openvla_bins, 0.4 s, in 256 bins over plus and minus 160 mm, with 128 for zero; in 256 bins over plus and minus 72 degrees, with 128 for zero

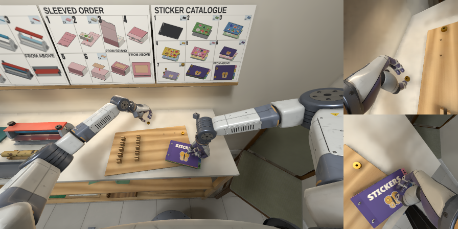R 104 201 604, -56 65 52, 81 29 51, 9, tips 15 33 124, 23 58 125, 6 56 123, -10 40 66, -21 39 59. L -165 28 750, 3 68 73, -69 54 -48, 26, tips 16 -27 124, 23 -68 125, 6 -68 125, -10 -40 65, -21 -39 59. Base. Head -3 46. Camera 619, 0 -70 -71

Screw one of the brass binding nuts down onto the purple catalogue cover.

128 129 128 128 128 128 41 128 128 128 129 129 128 129 131 130 128 128 128 128 128 128 129 131 141 127 127 127 86 127 132 129 128 126 128 128 126 129 128 128 129 128 128 129 128 128 128 128 128
